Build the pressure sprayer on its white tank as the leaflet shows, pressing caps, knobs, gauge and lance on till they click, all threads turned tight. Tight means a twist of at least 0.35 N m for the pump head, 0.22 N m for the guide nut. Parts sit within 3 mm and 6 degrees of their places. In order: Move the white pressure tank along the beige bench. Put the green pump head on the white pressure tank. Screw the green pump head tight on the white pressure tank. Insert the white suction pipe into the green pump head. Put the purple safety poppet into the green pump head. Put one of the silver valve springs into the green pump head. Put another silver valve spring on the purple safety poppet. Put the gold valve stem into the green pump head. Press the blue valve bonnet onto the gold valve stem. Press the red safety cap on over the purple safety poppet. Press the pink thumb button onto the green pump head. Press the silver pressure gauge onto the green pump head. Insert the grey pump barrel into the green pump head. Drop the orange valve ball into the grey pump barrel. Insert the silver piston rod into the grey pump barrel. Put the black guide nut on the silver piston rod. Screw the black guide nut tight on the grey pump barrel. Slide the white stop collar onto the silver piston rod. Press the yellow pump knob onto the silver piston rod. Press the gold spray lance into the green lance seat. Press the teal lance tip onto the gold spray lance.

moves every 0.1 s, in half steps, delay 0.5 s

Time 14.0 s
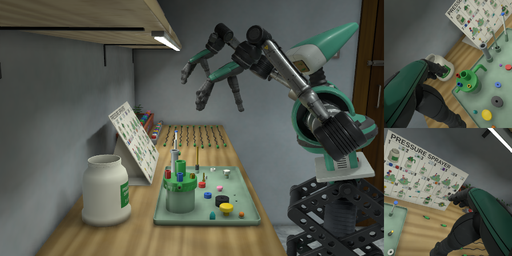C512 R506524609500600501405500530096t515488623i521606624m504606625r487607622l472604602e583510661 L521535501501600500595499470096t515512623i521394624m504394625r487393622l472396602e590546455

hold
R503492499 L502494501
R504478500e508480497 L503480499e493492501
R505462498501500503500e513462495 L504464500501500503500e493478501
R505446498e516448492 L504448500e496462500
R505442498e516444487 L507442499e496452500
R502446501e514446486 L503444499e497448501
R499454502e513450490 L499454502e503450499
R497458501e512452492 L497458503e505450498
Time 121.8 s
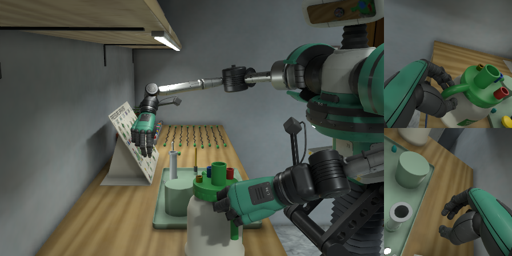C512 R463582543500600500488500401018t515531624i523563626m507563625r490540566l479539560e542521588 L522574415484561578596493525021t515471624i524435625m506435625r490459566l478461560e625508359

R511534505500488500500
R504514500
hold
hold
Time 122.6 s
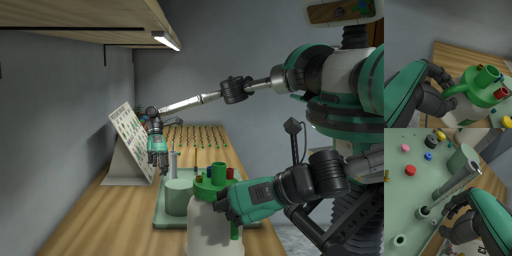C512 R472604559500600500526500403018t515531624i523563626m507563625r490540566l479539560e541530584 L522575415484561578596493525021t515471624i524435625m506435625r490459566l478461560e625508359

R507528503
R506530502
R503524499
R500516500
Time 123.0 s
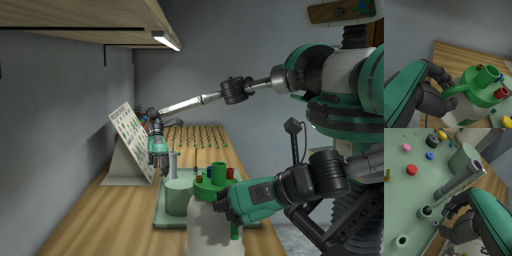C512 R473606560500600500526500403018t515531624i523563626m507563625r490540566l479539560e541532584 L523575415484561578596493525021t515471624i524435625m506435625r490459566l478461560e625508359

R500508500
hold
Ri501500500
hold
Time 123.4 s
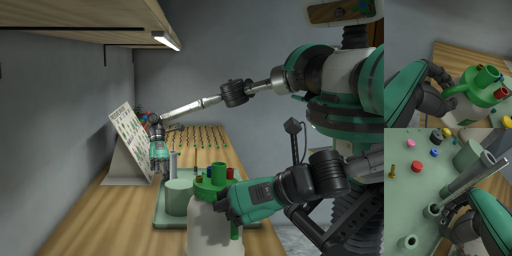C512 R475612560500600500526500403018t515531624i523563626m507563625r490540566l479539560e541534582 L523575415484561578596493525021t515471624i524435625m506435625r490459566l478461560e625508359

hold
R502498501t500504500i500494500m500495500
R502494501
Rt500505500i500493500m500495500
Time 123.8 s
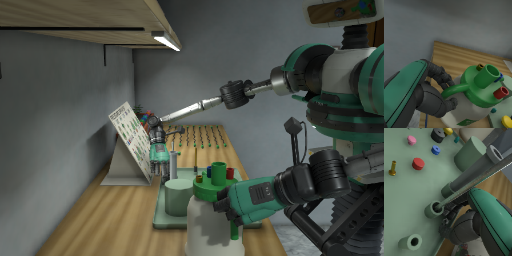C512 R474613560500600500526500403018t515530624i524563626m507563625r490540566l479539560e541535581 L523575415484561578596493525021t515471624i524435625m506435625r490459566l478461560e625508359

Rt500504500i500494500m500495500
R500498500t500504500i500494500m500495500
Rt500502500i500495499m500494499
Rt500503499i499497499m499498499
Rt500505498r500501498l500500498
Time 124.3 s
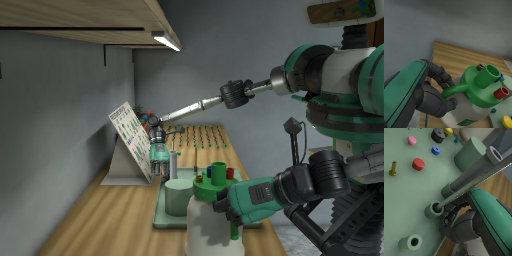C512 R475613560500600500526500403010t515534624i524558626m507559625r490540566l479539560e541534582 L523575415484561578596493525021t515471624i524435625m506435625r490459566l478461560e625508359

Rr500500497
Rl500500497
R500496500r500500497
R498490499
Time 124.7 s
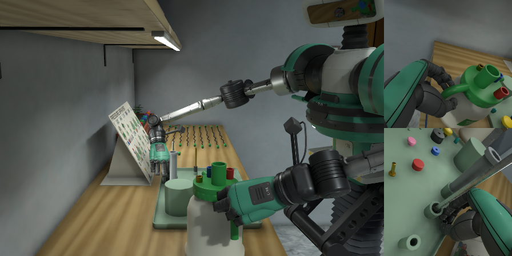C512 R475612560500600500526500403004t515535625i525552626m507555626r490540566l479539560e541534582 L523575415484561578596493525021t515471624i524435625m506435625r490459566l478461560e625508359

R490468498500504500500m500497498l500501499e499478508
R481442492500508500500
R470418483500514500500
R465408470500516500500
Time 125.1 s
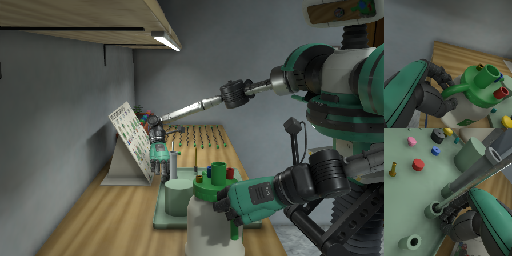C512 R475612560500600500526500403003t515537624i524553626m506556626r490540563l479539557e542534582 L523575415484561578596493525021t515471624i524435625m506435625r490459566l478461560e625508359

R470402457500518500500
R482406443500518500500
R504416428500520500500
R521428418500520500500e525466534
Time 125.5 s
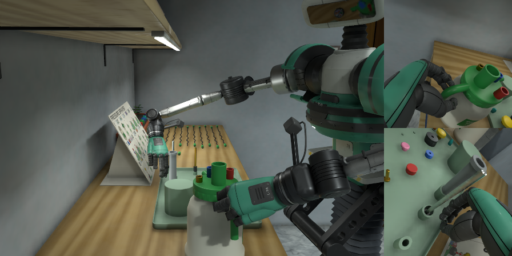C512 R472604559500600500522500403003t515537624i524553626m506556625r490540561l479540556e541531584 L523575415484561578596493525021t515471624i524435625m506435625r490459566l478461560e625508359

R536440411500520500500e527468535
R543450410500518500500e524474527
R549458408500518500500
R549460406498518499500
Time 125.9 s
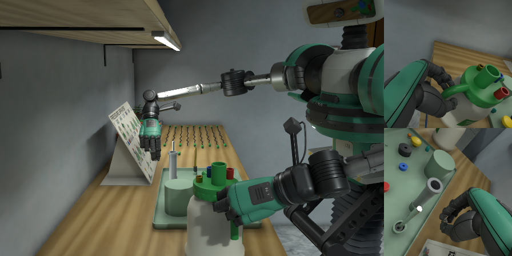C512 R467586550500600500510500400003t515536624i524553626m506556625r490540561l479540555e541524586 L522575415484561578596493525021t515471624i524435625m506435625r490459566l478461560e625508359

R553468403498520499500m500498499r499501499l500500499
R553470403500520500500
R553472403500520500500e493482495
R551472402500520500500e486480488
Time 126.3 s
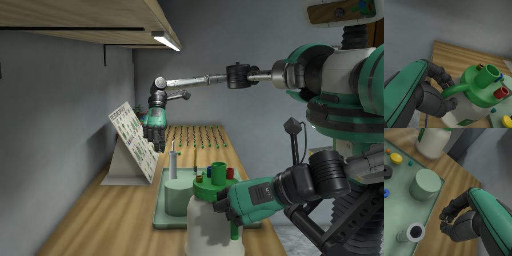C512 R475574532500600501497501400003t515536624i524553626m506556625r490540561l479540555e546518593 L523575415484561578596493525021t515471624i524435625m506435625r490459566l478461560e625508359

R549472401498520499500e479480478
R549472401498518499500e472482469
R547474400500518500500e468480463
R547478400500520500500e461480452
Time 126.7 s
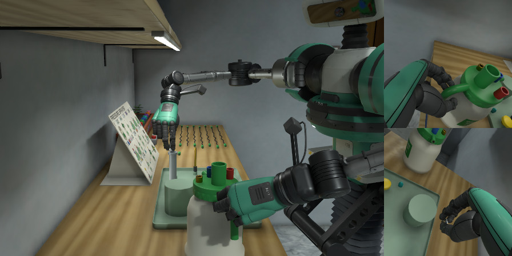C512 R486566510500600501481501402003t515536624i524553626m506556625r490541560l478540555e547514594 L523575415484561578596493525021t515471624i524435625m506435625r490459566l478461560e625508359

R544474399500520500500e459476442
R542476398500520500500e457478435
R541476396498520499500e457474420
R541480396498520499500
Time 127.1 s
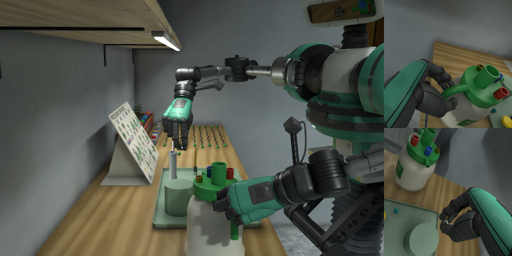C512 R497561490500600501469501405003t515536624i524553626m506556625r490541560l478540555e542510588 L523575415484561578596493525021t515471624i524435625m506435625r490459566l478461560e625508359

R535480393499520502500
R534490397500518500500
R524502421500514500500
R513514451500510500500
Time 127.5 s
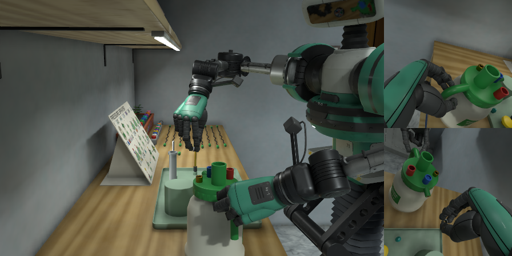C512 R506557469500600501456501410003t515536624i524553626m506556625r490541560l478540555e533506575 L523575415484561578596493525021t515471624i524435625m506435625r490459566l478461560e625508359

R506518481i499497498
R502512496497502501500e499496491
R501506503e501496503
hold
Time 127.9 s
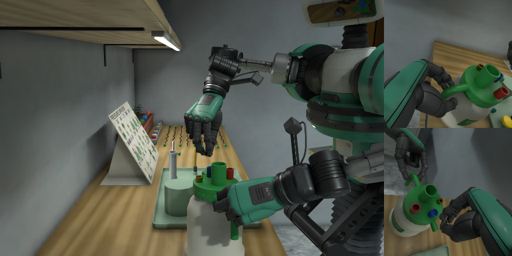C512 R512554449500600501446501416003t515536624i524553626m506556625r490541560l478540555e527502556 L523575415484561578596493525021t515471624i524435625m506435625r490459566l478461560e625508359

R500498500500500500500
hold
R500500500
R500502500
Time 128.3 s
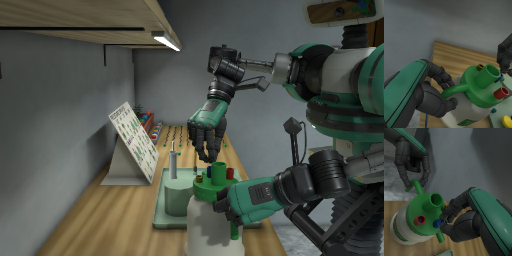C512 R513557447500600500444500417003t515536624i524553625m506556625r490541560l478540555e527502554 L523575415484561578596493525021t515471624i524435625m506435625r490459566l478461560e625508359

R500506500
R500506500
R501506498
R500506500
R500508500
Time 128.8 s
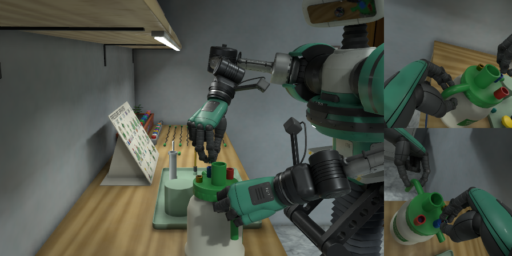C512 R513557447500600500444500417003t515536624i524553625m506556625r490541560l478540555e527503554 L523575415484561578596493525021t515471624i524435625m506435625r490459566l478461560e625508359

R500506500
hold
hold
hold
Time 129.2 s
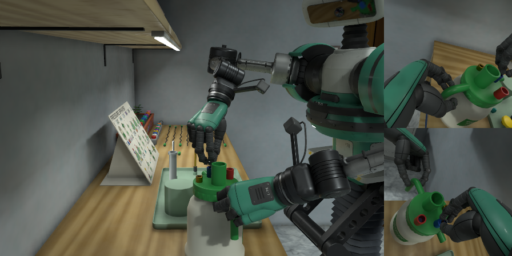C512 R513559447500600500444500417003t515536624i524553625m506556625r490541560l478540555e526503553 L523575415484561578596493525021t515471624i524435625m506435625r490459566l478461560e625508359

R502498501
R502500501
R500502500
hold
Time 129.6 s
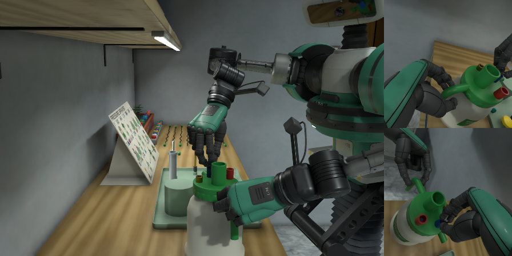C512 R513560447500600500444500417003t515536624i524553625m506555625r490541560l478540555e526504553 L523575415484561578596493525021t515471624i524435625m506435625r490459566l478461560e625508359

hold
Ri500499500m500499500
hold
hold
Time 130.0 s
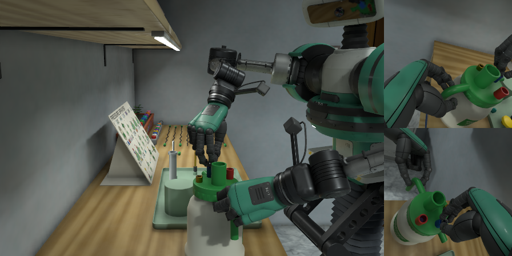C512 R513560447500600500444500417003t515536624i524553625m506555625r490541560l478540555e526504553 L523575415484561578596493525021t515471624i524435625m506435625r490459566l478461560e625508359

Rt500502500m500499500
Rt500499500i500499500m500500499
Ri500500499m500501500
Rt500499500i500502500m500502500
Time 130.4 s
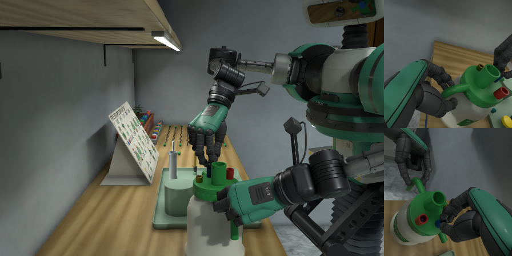C512 R513560447500600500444500417003t515536624i524553625m506556625r490541560l478540555e526504553 L523575415484561578596493525021t515471624i524435625m506435625r490459566l478461560e625508359

Rt500498500i500503500m500503500
Rt500497500i500503500m500504500
Rt500492500i500511500m500510500r500500502l500500502
Rt500488500i500515500m500513500r500499503l501499503
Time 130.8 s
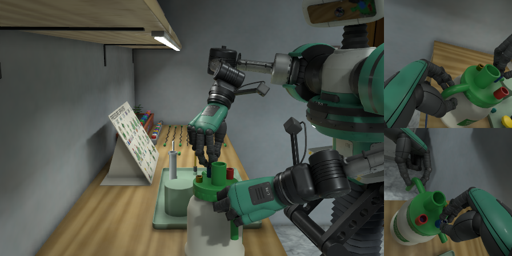C512 R513560447500600500444500417004t515535624i524553625m506556625r490541560l478540555e526504553 L523575415484561578596493525021t515471624i524435625m506435625r490459566l478461560e625508359

Rt500491500i500513500r500498503
Rr500499503l501499502
Rl500500502
hold
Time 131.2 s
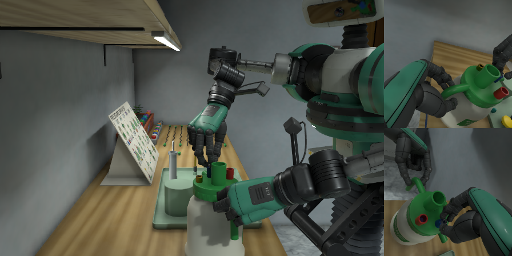C512 R513560447500600500444500417011t515532624i524556625m506560625r490541560l478540555e526504553 L523575415484561578596493525021t515471624i524435625m506435625r490459566l478461560e625508359

R502498501r500500501
R501494503
R499488502
R500484500
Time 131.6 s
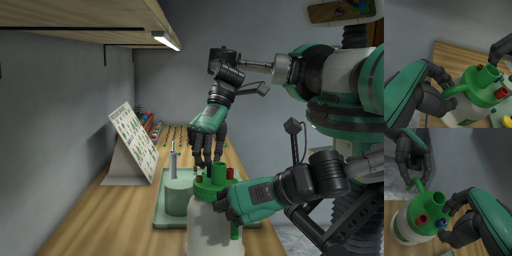C512 R513560447500600500444500417034t515522624i524571625m506572625r490540565l479539558e526504553 L523575415484561578596493525021t515471624i524435625m506435625r490459566l478461560e625508359

R501484503
R502488505
R502492512
R504496517
R503500519
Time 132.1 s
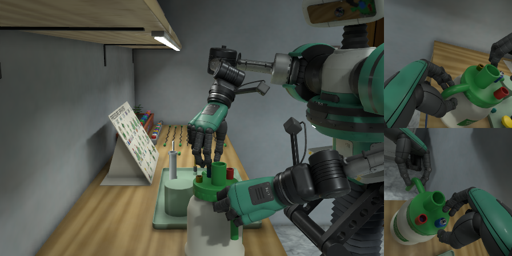C512 R513558447500600500444500417034t515522624i524571625m506572625r490540566l478539559e526503553 L523575415484561578596493525021t515471624i524435625m506435625r490459566l478461560e625508359

R504500517
R504502517
R503500519
R503504514
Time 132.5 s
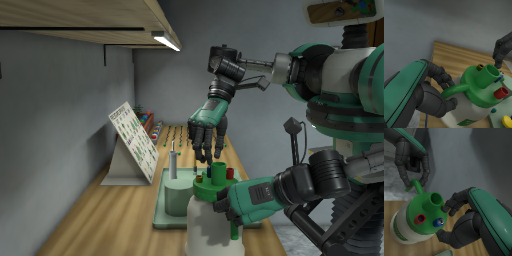C512 R513556448500600500444500417034t515522624i524571625m506572625r490540566l478539559e527503556 L523575415484561578596493525021t515471624i524435625m506435625r490459566l478461560e625508359

R503510508
R501516503
R500518500
R500520500
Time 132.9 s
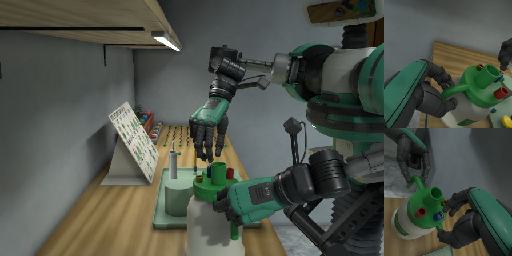C512 R514557452500600500444500417034t515522624i524571625m506572625r490540566l478539559e528503559 L523575415484561578596493525021t515471624i524435625m506435625r490459566l478461560e625508359

R500522500
R501526503i500502501
R499528502e498506495
R499526502i500503502e499500497
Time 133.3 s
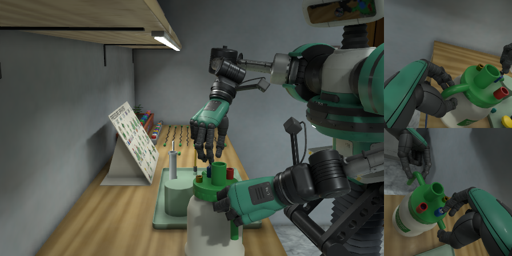C512 R514559453500600500444500417034t515522624i524571625m506572625r490540566l478539559e528504560 L523575415484561578596493525021t515471624i524435625m506435625r490459566l478461560e625508359

Re499500497
R501514503
Ri500504501
hold
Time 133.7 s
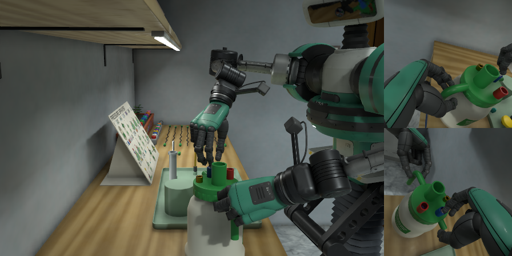C512 R514560453499600499444498417034t515522624i524570624m506572625r490540566l478539559e528505560 L523575415484561578596493525021t515471624i524435625m506435625r490459566l478461560e625508359

Ri500504501
R499510502i500505501
R499504502i501505501
R499498502
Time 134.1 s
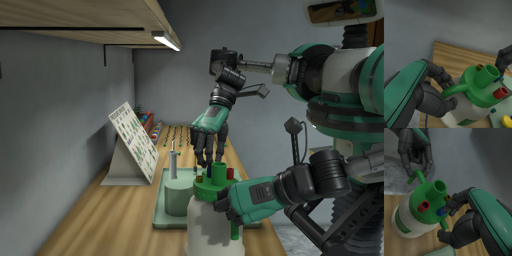C512 R514562453499600498444498417034t515522624i523570625m506572625r490540566l478539559e528505560 L523575415484561578596493525021t515471624i524435625m506435625r490459566l478461560e625508359

R500494500
R500486500
R500480500
R500484500i500499500
Ri500497499
hold
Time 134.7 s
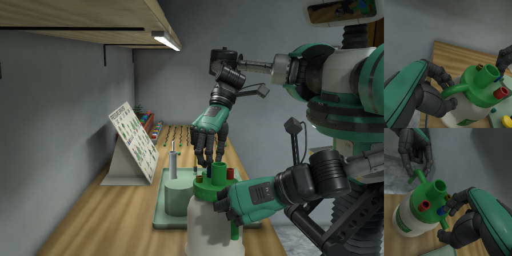C512 R514561453500600499444499417035t515522624i524572626m506572625r490540566l478539559e528505560 L523575415484561578596493525021t515471624i524435625m506435625r490459566l478461560e625508359

hold
R497504529t500505500i500495500m500496500
R495506560500504500500
R490506593500512500500t500504500i499495500m500496500
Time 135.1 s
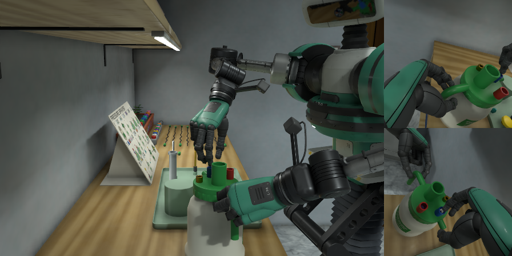C512 R514558453500600500444500417036t515522624i524574626m506572625r490540566l478539559e528503560 L523575415484561578596493525021t515471624i524435625m506435625r490459566l478461560e625508359

R485500611500520500500t500504500i499495500m500496500e543500595
R480500617500524500500t500504500i500496500m500496500e553498597
R478502616501526498500t500501500i500499500m501500500
R475510613501526498500t501504499i500498499m500499499r500501498l501500499
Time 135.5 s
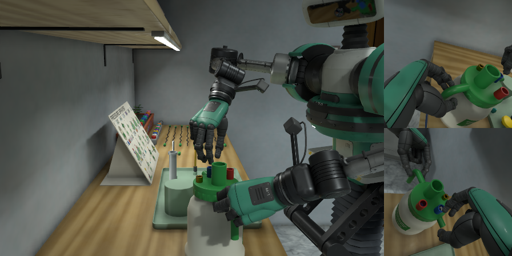C512 R514559459500600500443500418028t515526624i524568625m506569625r490540566l478539559e529504565 L522575415484561578596493525021t515471624i524435625m506435625r490459566l478461560e625508359

R473520612501526498500t500501500i500499500m500500501r500501500l501500500
R472530610502526501500t500503499i500498500m500498500r500500499l500500499
R476540607502526501500r500500498l500500498
R480552602502526501500t500499500i500501500m500499500r500500501l500500501
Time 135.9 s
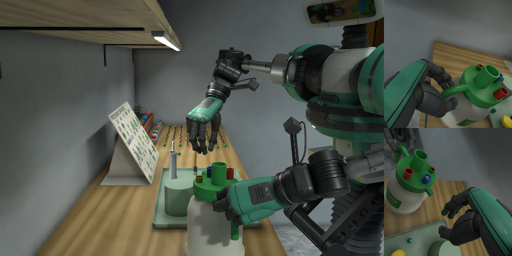C512 R510559481500600499431499428020t515529624i524564625m506565625r490540566l478539559e540505585 L523575415484561578596493525021t515471624i524435625m506435625r490459566l478461560e625508359

R483560599501526498500t500498501
R488566597501526498500
R496568595502526501500
R504568595502526501500
